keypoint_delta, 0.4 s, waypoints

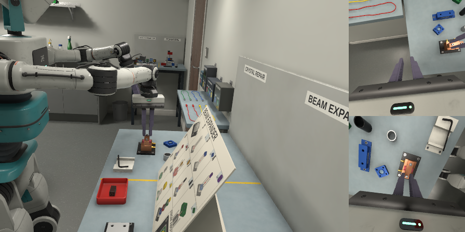R -90 429 1054, 0 100 0, -98 0 -20, 16. L -152 346 1274, 34 94 2, 7 0 -100, 24. Base. Camera 497, 2 31 95, 100 -6 0

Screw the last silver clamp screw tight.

R500500500492500517509500483
